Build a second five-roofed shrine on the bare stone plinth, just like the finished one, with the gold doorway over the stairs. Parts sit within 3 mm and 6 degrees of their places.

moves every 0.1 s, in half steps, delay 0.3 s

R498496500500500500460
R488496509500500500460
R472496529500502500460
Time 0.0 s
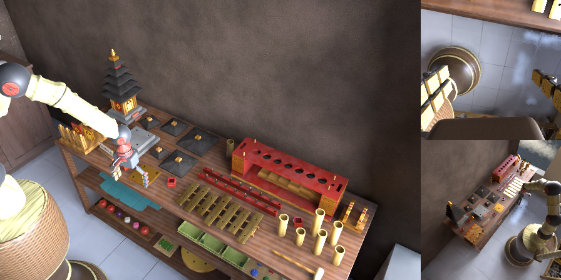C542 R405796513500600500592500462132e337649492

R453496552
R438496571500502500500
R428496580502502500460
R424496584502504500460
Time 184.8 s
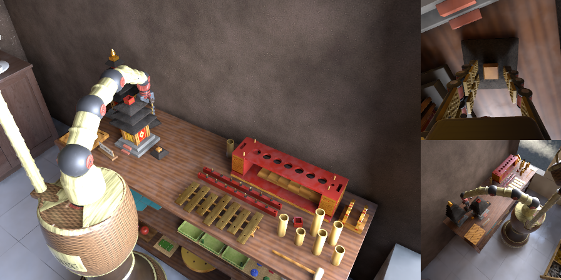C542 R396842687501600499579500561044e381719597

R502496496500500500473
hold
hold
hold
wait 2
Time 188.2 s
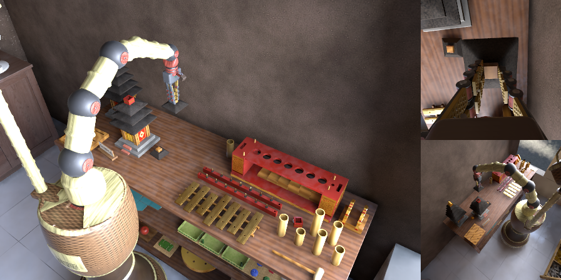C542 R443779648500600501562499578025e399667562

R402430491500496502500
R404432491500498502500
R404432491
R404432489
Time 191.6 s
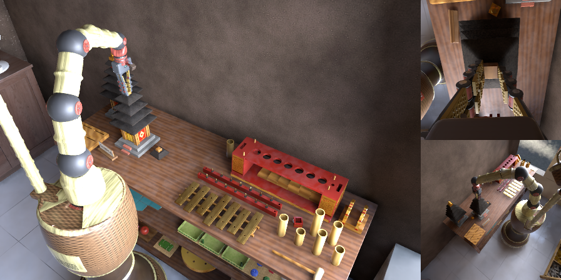C542 R384761641500600500558500582025e371648546

hold
R500502496500500500500
hold
R502496498
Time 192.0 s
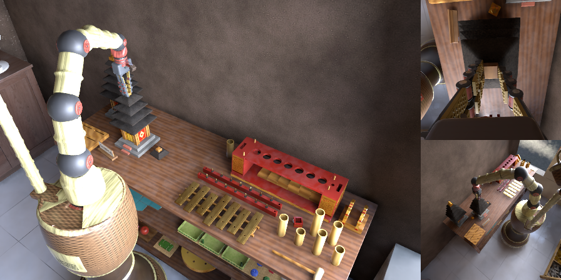C542 R384763641500600500557500582025e371649546

hold
hold
hold
hold
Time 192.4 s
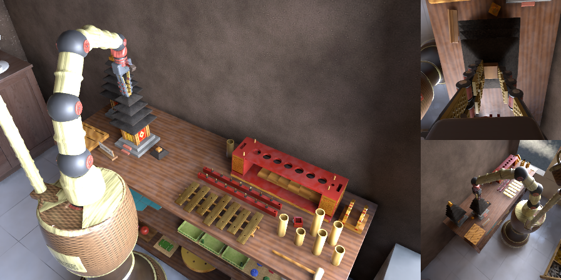C542 R384763642500600500557500582025e371649546

hold
R500498496500500500515
hold
hold
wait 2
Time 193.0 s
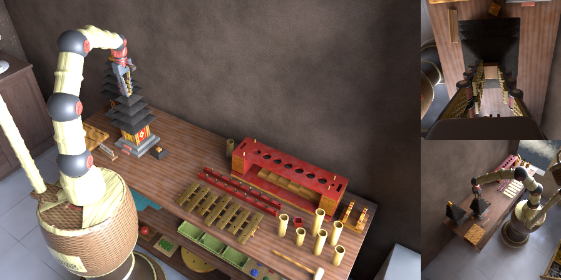C542 R384763641500600500558500582025e371649546

hold
hold
hold
R504476494500500500516
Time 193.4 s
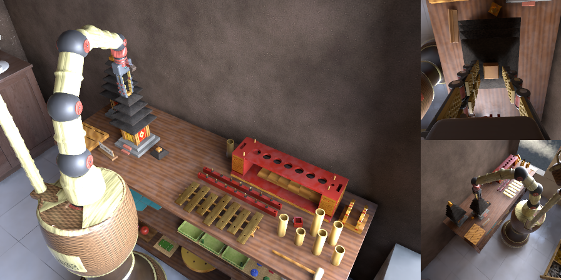C542 R384763641500600500558500582040e371649546

R510460491500502500500
R531464476500504500500
R556488457500508500500
R579508442500512500500
R589520435500516500500
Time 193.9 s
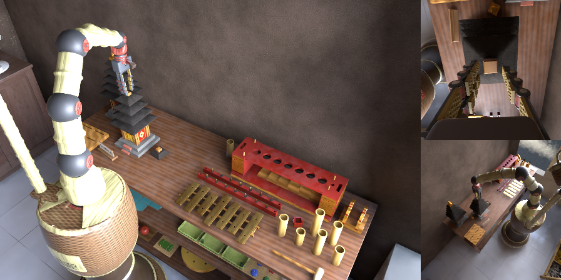C542 R385758641501600500558500581040e371648545

R592528433500518500500
R590530433500518500500
R590534433500518500500
R589534435500518498500
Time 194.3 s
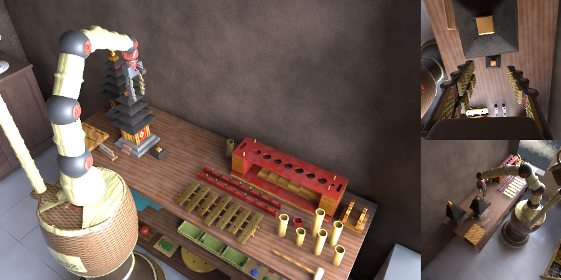C542 R402761629500600500566500576056e375645538

R592536433498520498500
R592536433498520498500
R589536435500520498500
R589534435500520498500
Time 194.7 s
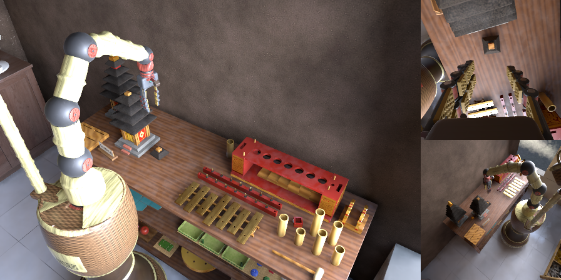C542 R420768616500600500575500566056e382645533

R590534433500520498500
R590536433498520498500
R589540435498518498500
R587540436500518498500
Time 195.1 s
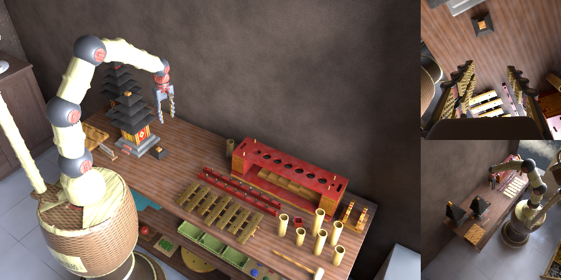C542 R439776602500600500584500555056e389647531

R585544438500516498500
R583546438500516498500
R571552448498514498500
R552552461498510498500
